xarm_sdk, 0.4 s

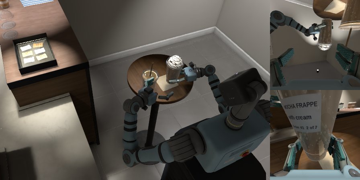R 531 -63 276, 35 92 -19, 93 -37 -8, 68. L 404 79 384, 33 -93 -16, 93 35 -7, 120. Camera -274 595 1305, 58 -31 -75, -42 -90 4
right.set_servo_cartesian([531.3, -63.4, 276.0, -158.1, -77.9, 46.9])
right.set_gripper_position(480)
left.set_servo_cartesian([403.8, 79.4, 383.8, -155.2, 79.9, 134.9])
left.set_gripper_position(850)

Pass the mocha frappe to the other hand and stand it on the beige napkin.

right.set_servo_cartesian([598.7, -83.5, 238.2, -162.3, -77.4, 39.6])
right.set_gripper_position(450)
left.set_servo_cartesian([402.7, 80.1, 384.1, -155.0, 80.0, 135.0])
